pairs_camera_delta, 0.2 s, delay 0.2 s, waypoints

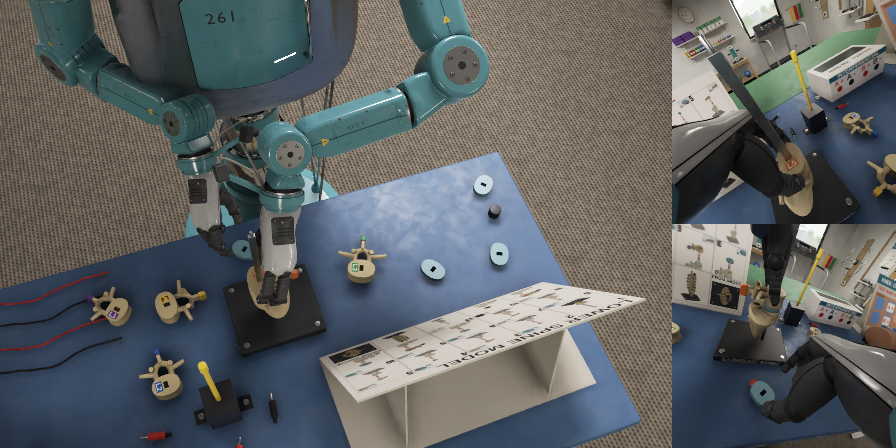R -181 19 1237, 32 51 80, -18 86 -48, 33, tips 15 14 124, 15 80 125, 6 44 74. L -116 86 1108, -29 54 79, -28 -84 47, 45, tips 15 -17 124, 24 -78 125, 6 -76 125. Base. Camera 1151, 1 -48 -87

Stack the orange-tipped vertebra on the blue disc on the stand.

R: position x=+9 y=+16 z=+22 rotation rx=+0.3 ry=-0.4 rz=-0.2 grip=-6 thumb thumb_x=+0 thumb_y=+4 thumb_z=+0 index index_x=+0 index_y=-3 index_z=+0 middle middle_x=-1 middle_y=+0 middle_z=+0 | L: position x=+0 y=-1 z=-1 rotation rx=-0.1 ry=-0.2 rz=-0.5 grip=+4 thumb thumb_x=+1 thumb_y=+2 thumb_z=+0 index index_x=-1 index_y=-2 index_z=+0 middle middle_x=+0 middle_y=-2 middle_z=+0 | base forward=-1 left=+0 turn_left=+0.0
